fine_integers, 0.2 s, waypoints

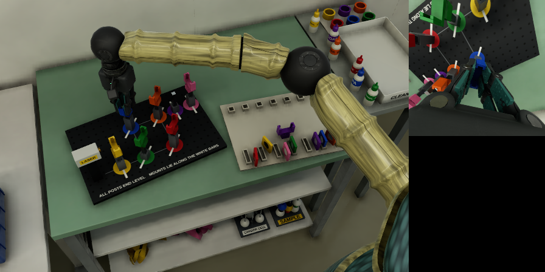R 875 189 929, 0 -1 -100, 73 68 -1, 17. Camera 82 354 1849, 51 -27 -81, -49 -87 -1
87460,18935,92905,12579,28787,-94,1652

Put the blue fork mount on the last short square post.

87442,18996,92830,12690,28705,-50,2569
